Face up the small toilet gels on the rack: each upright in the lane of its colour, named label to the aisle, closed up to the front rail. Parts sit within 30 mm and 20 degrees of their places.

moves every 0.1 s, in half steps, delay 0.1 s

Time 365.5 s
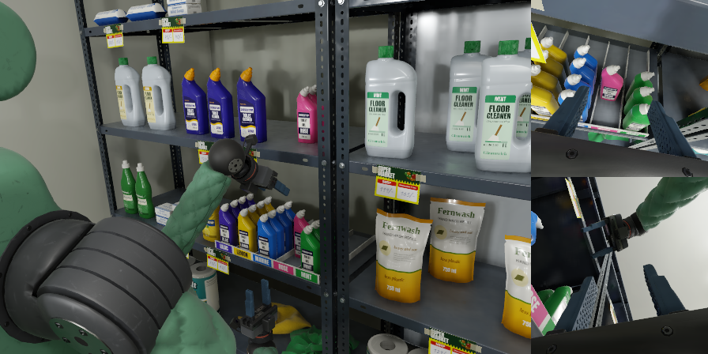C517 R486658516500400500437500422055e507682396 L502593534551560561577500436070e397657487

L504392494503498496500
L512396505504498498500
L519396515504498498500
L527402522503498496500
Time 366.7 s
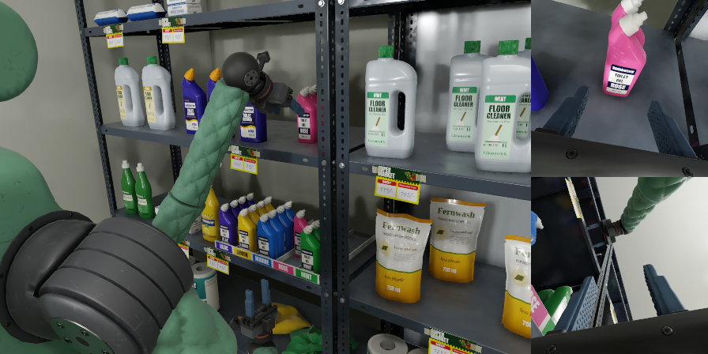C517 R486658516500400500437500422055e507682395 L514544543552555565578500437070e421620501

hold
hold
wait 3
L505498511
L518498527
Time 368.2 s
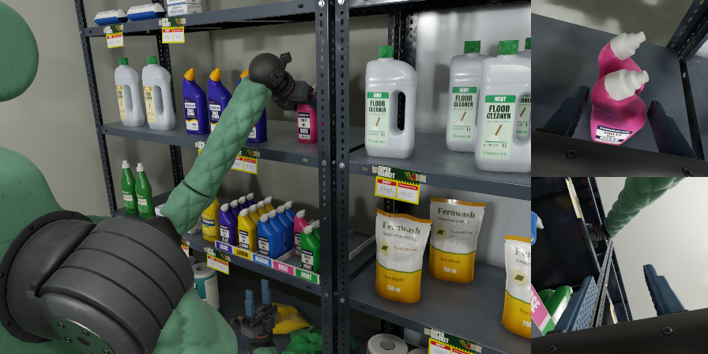C517 R486658516500400500437500422055e507682395 L529546561552555565578500438070e425613503

hold
L495496498500500500460
L497496499500500500460
L497496499500500500460
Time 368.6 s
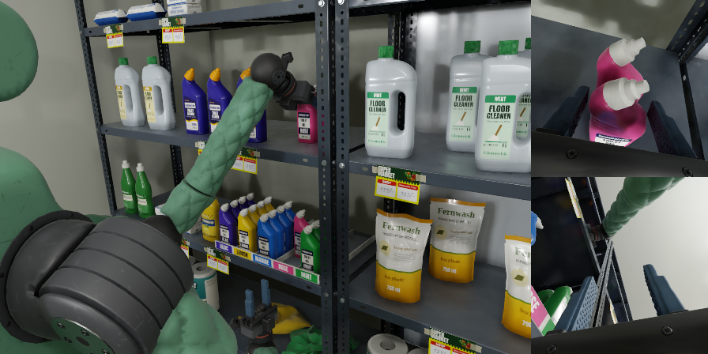C517 R486658516500400500437500422055e507682395 L530546562552555565578500437070e425612503

L496496497500500500460
L495498498500500500490
L495498498500500500490
L494496496500500500490
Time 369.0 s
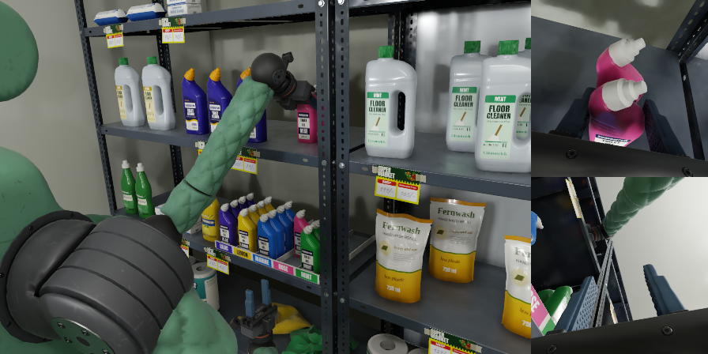C517 R486658516500400500437500422055e507682395 L530546562552555565578500437055e425612503

L485488483
L470480468
L454474449498500501500e488504506
L442474433496500502500e466498526
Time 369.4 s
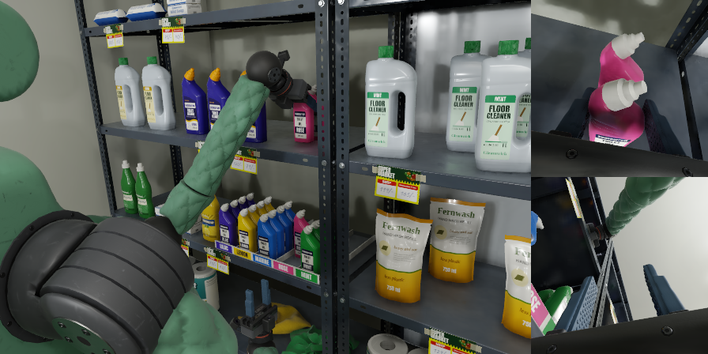C517 R486658517500400500437500422055e507682395 L527544559552555565578500437055e424613503

L433482424495500503500e462504526
L430496423496500504500
L435512425496500504500
L441528429
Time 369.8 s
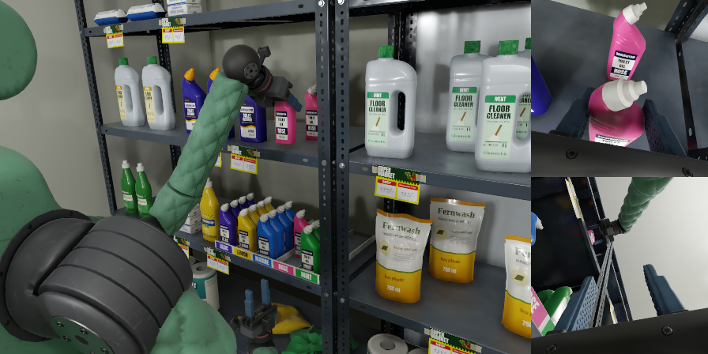C517 R486658516500400500437500422055e507681395 L513542543551558564578500437055e418614507

L448550441
L459568458
L469586475502500499500
L479598486503500496500
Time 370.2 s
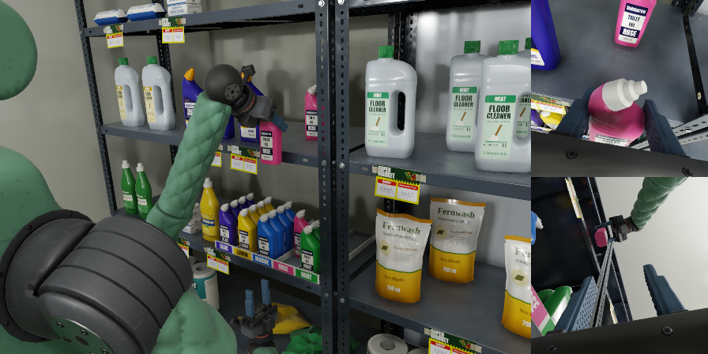C517 R486658516500400500437500422055e507681395 L503554532551559563578500437055e413627503

L489604496503500496500
L496604504504500498500e437580473
L500608509504500498500e435574473
L503602514e441566472
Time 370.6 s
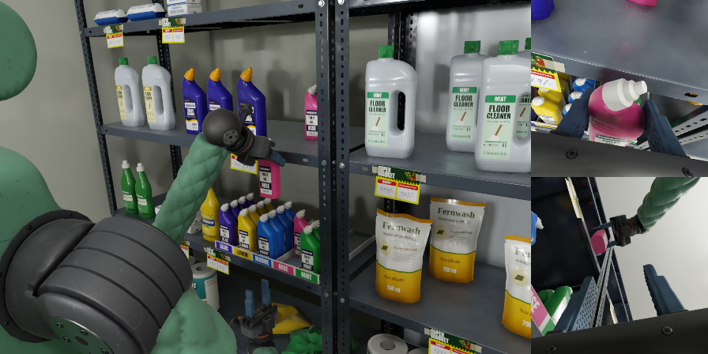C517 R486658516500400500437500422055e507682396 L502577532552556565578500438055e401645497

L506596517e450556472
L508588516502500499500
L507568514
L503544510
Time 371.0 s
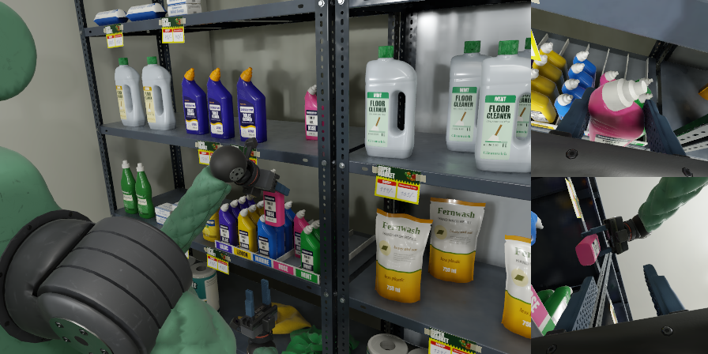C517 R486658516500400500437500422055e507682395 L504598535552555566578500438055e390657491

L500524504
hold
hold
hold
hold
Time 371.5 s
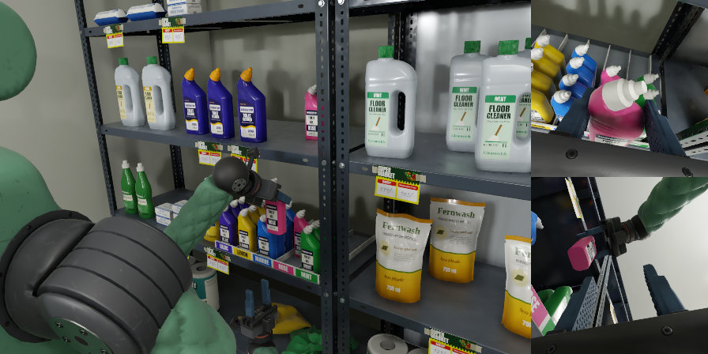C517 R486658516500400500437500422055e507682395 L504603537552555566578500438055e387660489

L504510507
L512530519
L520552530
L524566539
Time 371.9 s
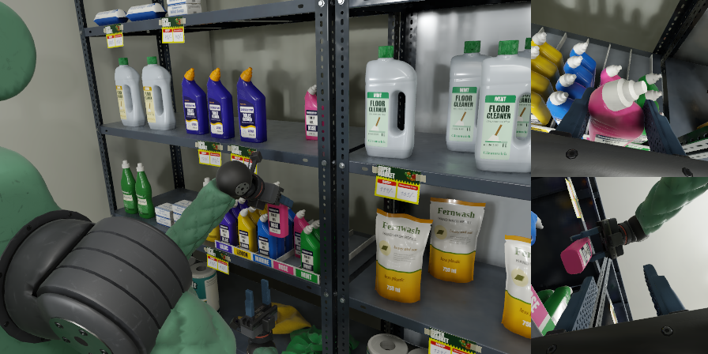C517 R486658516500400500437500422055e507682396 L506607539552555566578500438055e386661488

L530578545
L532584549e487510493
L530580545e491506496
L526572543e496504497
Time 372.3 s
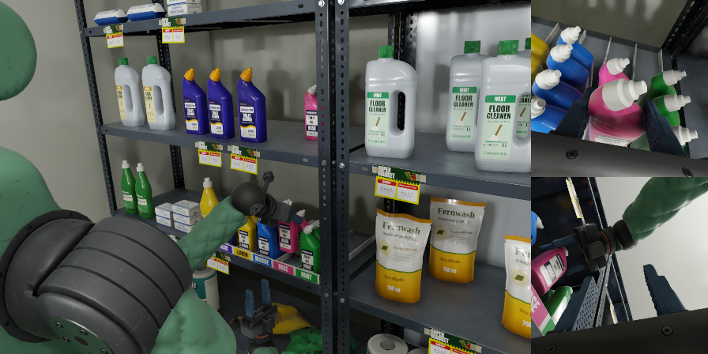C517 R486658516500400500437500422055e507682396 L514625550552555566578501438055e384664486

L520556535499502498500
L513540525
L505520511
L501508502502500499514
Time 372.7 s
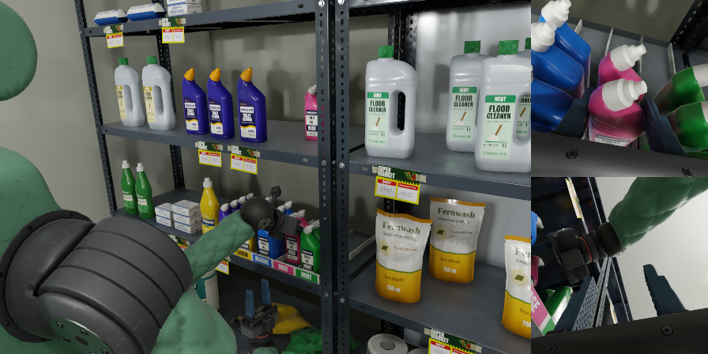C517 R486658516500400500437500422055e507682395 L518637556553555565578500437055e383665485

L497500499
hold
hold
hold
hold
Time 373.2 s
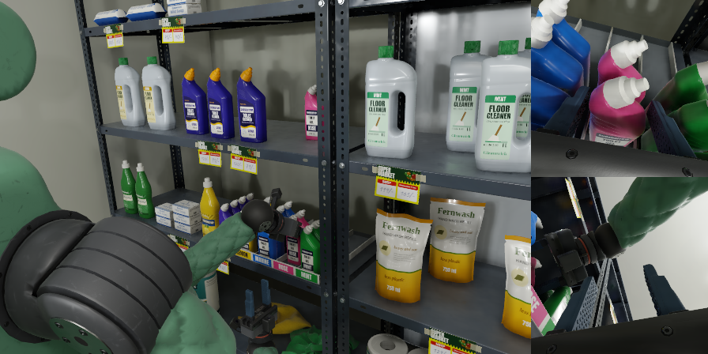C517 R486658516500400500437500422055e507682395 L518638557553554565578500437069e383666484

hold
L487488487500502500500
L474476471500504500500
L461464459
L456454453501502497500
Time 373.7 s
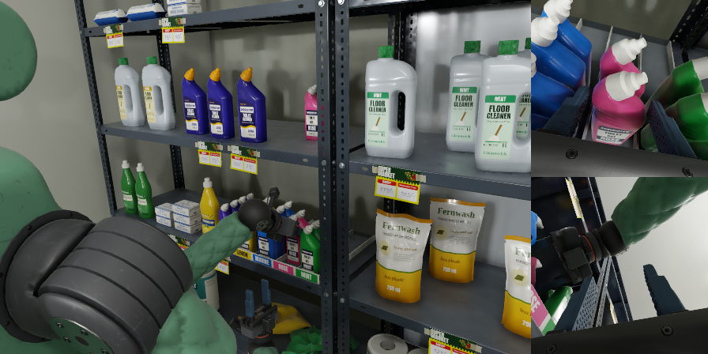C517 R486658516500400500437500422055e507682396 L517637555554554565577500436069e381667484

L453442447
L454432445502498499500e488500504
L459418445504496498500
L463412449504496498500
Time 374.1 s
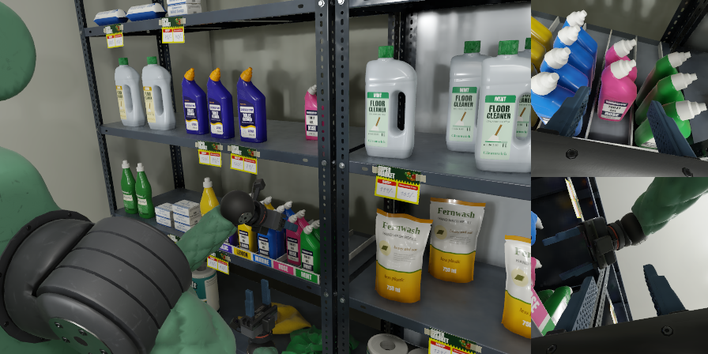C517 R486658516500400500437500422055e507682395 L506624543555553565576500435069e377668483

L469402453504496498500
L477398458502496499500
L486396469501496497500e546462528
L495388476503496496500
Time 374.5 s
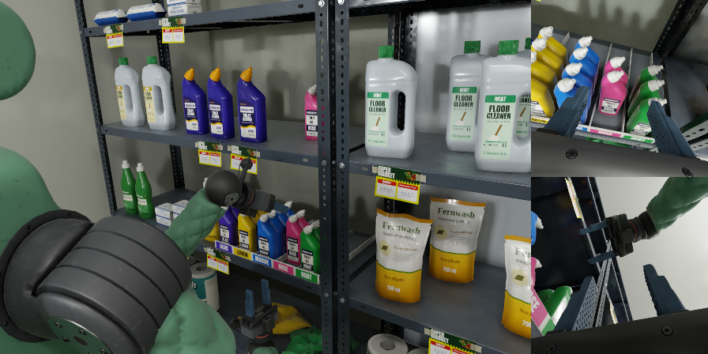C517 R486658516500400500437500422055e507682396 L500605533554551567578500438069e382665486

L503388487
L509388495502498499500
L519388506
L524392517504498498500
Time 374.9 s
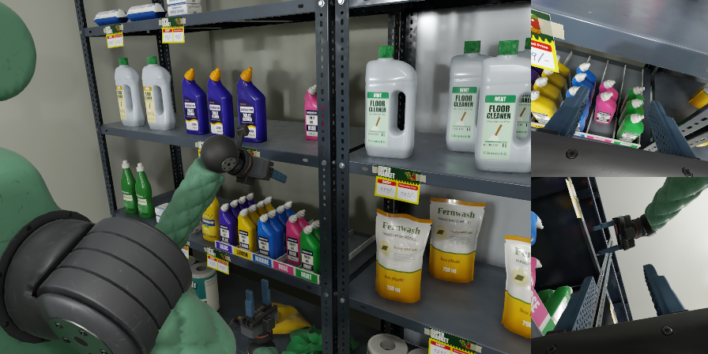C517 R486658516500400500437500422055e507682396 L501582530553549569579500439069e395653493

L532396528e553422538
L540402538503498496500e548420536
L542412548503498496500e544424529
L547420553
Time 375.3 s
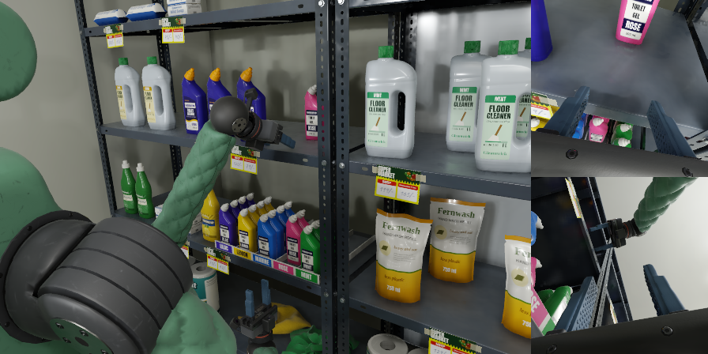C517 R486658516500400500437500422055e507682396 L508561536553547571580500440069e407637500

L547434553504500498500
L542444548505498497500
L532462540
L523472531
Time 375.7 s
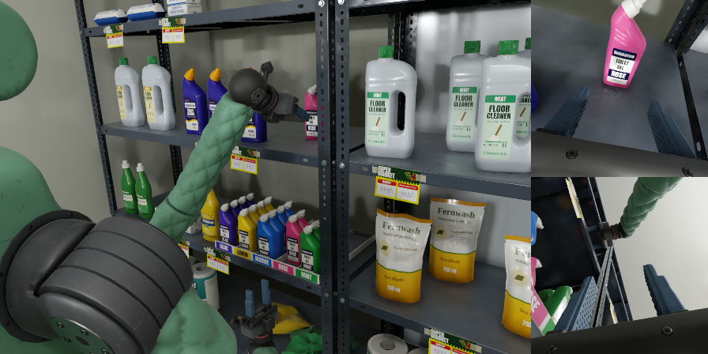C517 R486658516500400500437500422055e507682395 L519547547552545572581500441069e415622504

L510486515501500497500
hold
hold
hold
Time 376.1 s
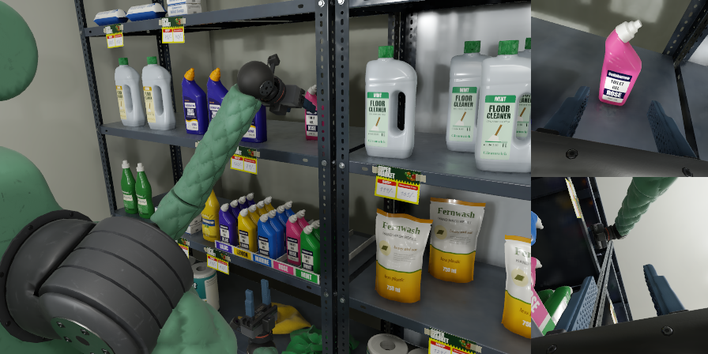C517 R486658516500400500437500422055e507682395 L522544552553544573581500442069e417618505

L506496512
L516496528
L526498543
L535498552
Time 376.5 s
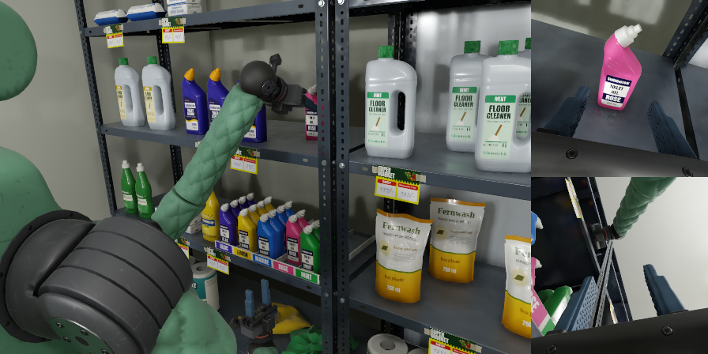C517 R486658516500400500437500422055e507682395 L524544555553544573581500442069e418617505

L541498558
L538500557
L532502549
L523502537502500499500
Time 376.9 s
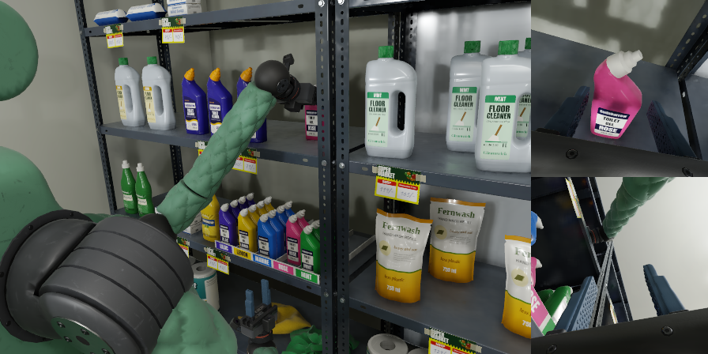C517 R486658516500400500437500422055e507682395 L533544567553544573581500441069e421611506

L510500520
hold
hold
L496496497500500500460
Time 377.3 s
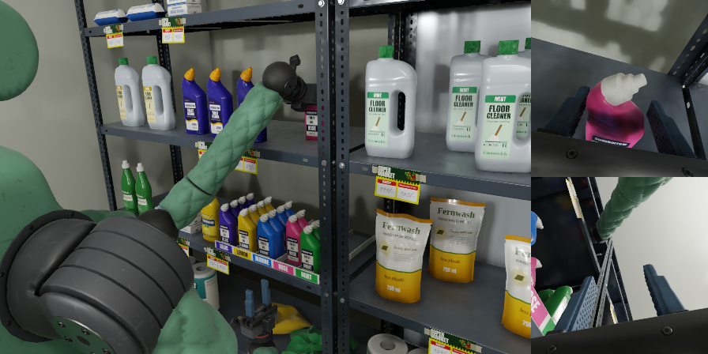C517 R486658516500400500437500422055e507682395 L537545572553544573581500441069e422609506

L497496499500500500460
L497496499500500500460
L497496499500500500490
L496496496500500500490
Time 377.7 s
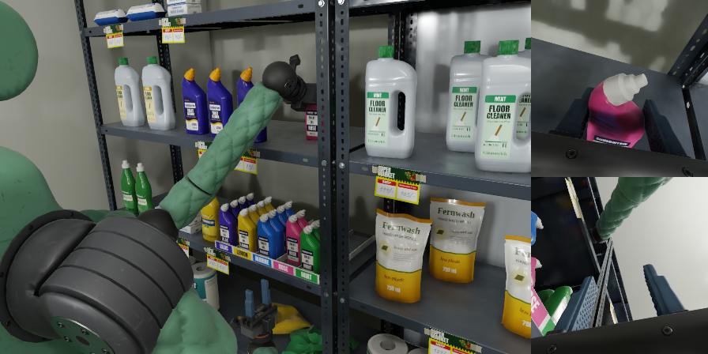C517 R486658516500400500437500422055e507682395 L537545572553544573581500441055e422609506

L486488485500500500490e494498505
L473480469500500500490
L457472450
L444472434
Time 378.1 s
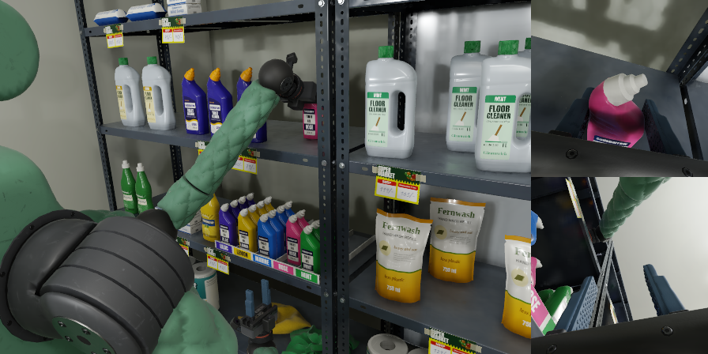C517 R486658516500400500437500422055e507682395 L534543568553544573581500441055e421609507

L434476423498500501500
L429484417496500502500
L425494415
L425504415496500502500e479538495
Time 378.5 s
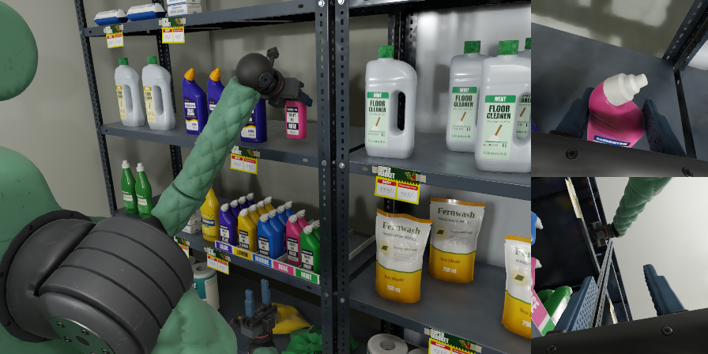C517 R486658516500400500437500422055e507682395 L520540551553545572581500441055e418615506

L432520423e474542493
L438536431497498504500
L449556443
L458574456502500499500
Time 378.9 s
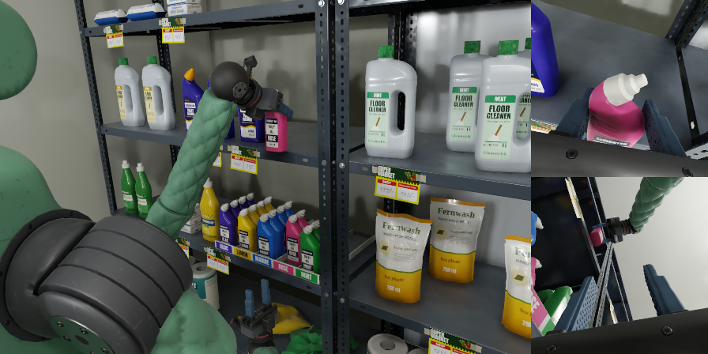C517 R486658516500400500437500422055e507681395 L506546536551547572581500442055e413624505

L469590471
L478600484504500498500
L488604495504500498500
L492608502e433580469
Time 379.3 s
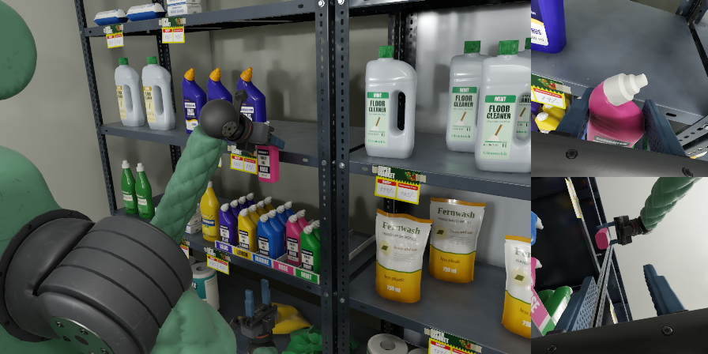C517 R486658516500400500437500422055e507681396 L501565531552545573581500442055e403641499

L499610507501500497500e433572469
L502604513503500496500
L504594516
L505586515
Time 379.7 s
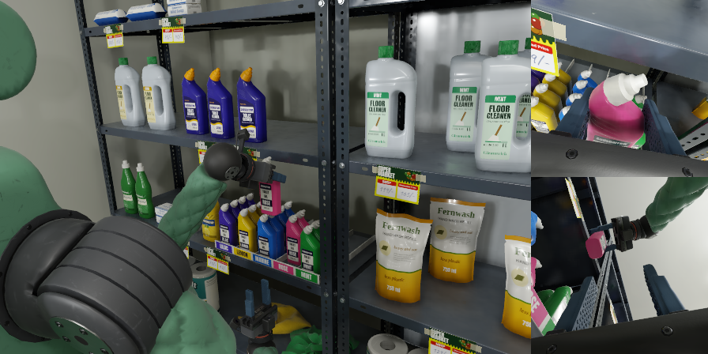C517 R486658516500400500437500422055e507681396 L502589533553543573581500442055e390656492

L505566513
L503548510
L500520504
L497504499
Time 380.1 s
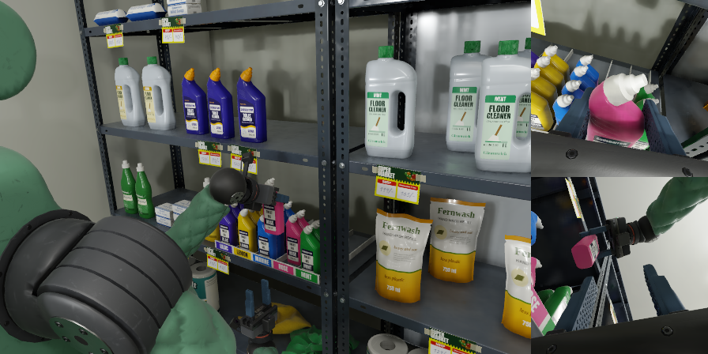C517 R486658516500400500437500422055e507681396 L503603536553543573581500442055e383664487

hold
hold
L504510507502500499500
L511526517504500498500
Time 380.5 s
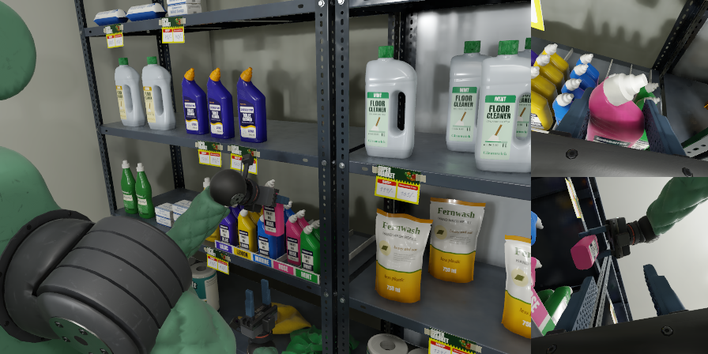C517 R486658516500400500437500422055e507681396 L503603536553543573581500442055e382664486

L516548528504500498500e480510497
L521560532504500498500e479512495
L523570536e481514489
L523578536501500497500e485516488
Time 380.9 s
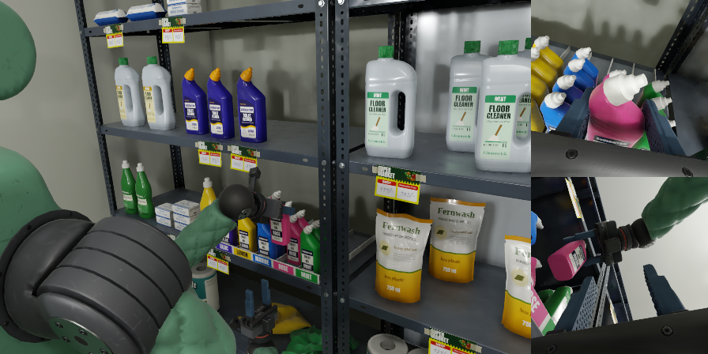C517 R486658516500400500437500422055e507682396 L508615542553540575581501442055e379666485

L518580531e487516487
L512576523498500501500e489512488
L507560514496500504500
L501544506494502505500
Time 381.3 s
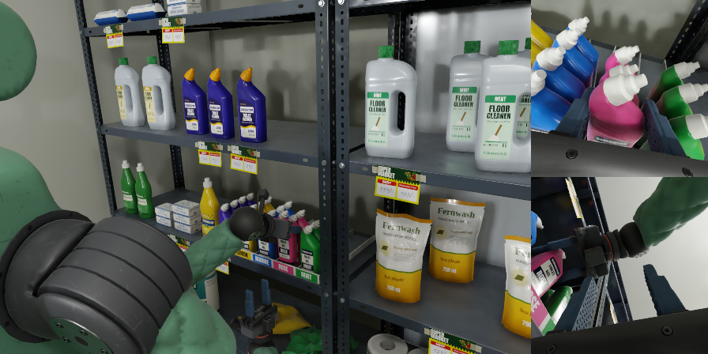C517 R486658516500400500437500422055e507682395 L512632549553541574581500442055e376670482

L498526501
L496512500498500501514
L497502499500500500500
hold
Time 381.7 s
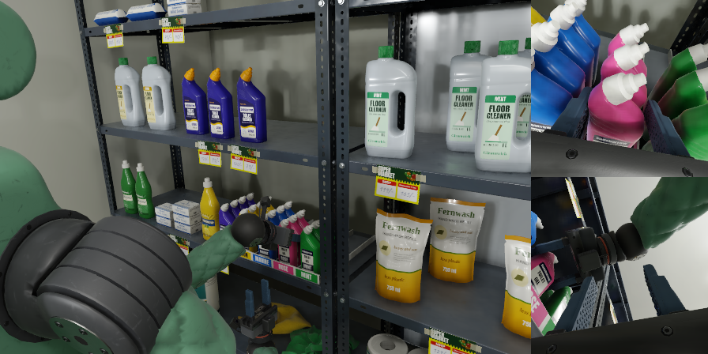C517 R486658516500400500437500422055e507682396 L512637549553544573581500441061e375671481

hold
L497496499
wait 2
R492496493500500500540 L487492484
R486496485500500500540 L474490466498502501500
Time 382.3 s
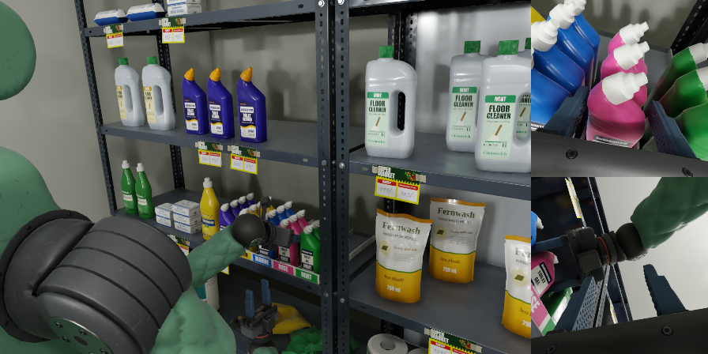C517 R486658516500400500437500422055e507682396 L512637549553544573581500441069e375671481

R479496477500500500540e502504490 L460488448
R476496470500500500538 L450490438496504502540e464518487
R475498468 L445494431496504502540e458520483
R474498471 L442494431496504502536e459520481
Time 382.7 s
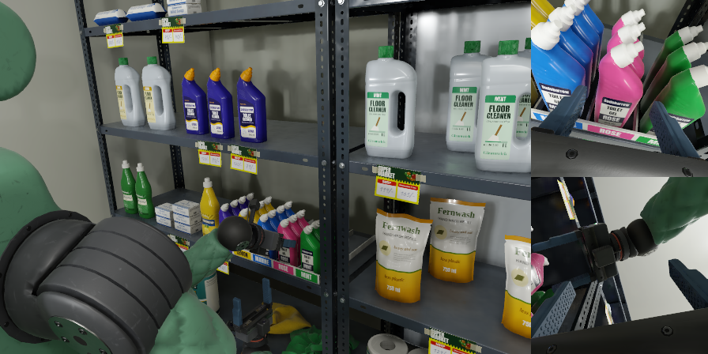C517 R482657511500400500437500422110e507683392 L503636538554546571579500439085e369674478

R479498477 L443498432496502504500e461520480
R485498483 L449498439496502504500e463516481
R490498489 L459500449496502502500e470512484
L468500463496502502500e477510489
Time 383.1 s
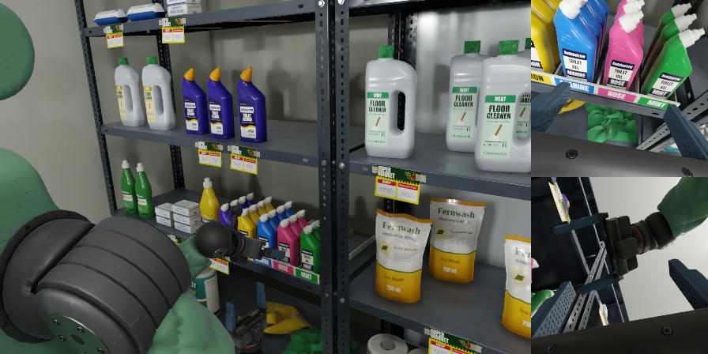C517 R478658507500400500437500422110e507684387 L492635524554549568578500438110e360679473

L481498480
hold
hold
L499498498
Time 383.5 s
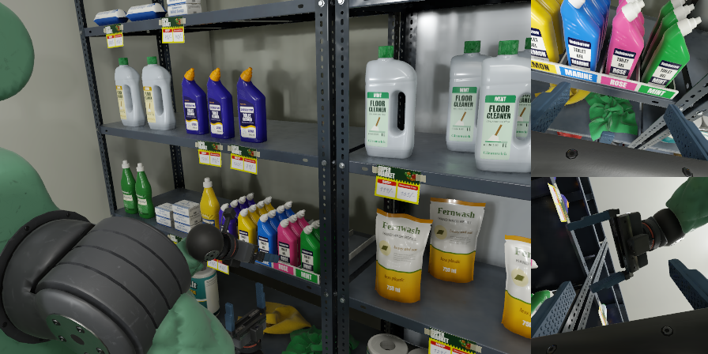C517 R478658507500400500437500422110e507684387 L489636521554550567578500437110e357680471

hold
hold
hold
hold
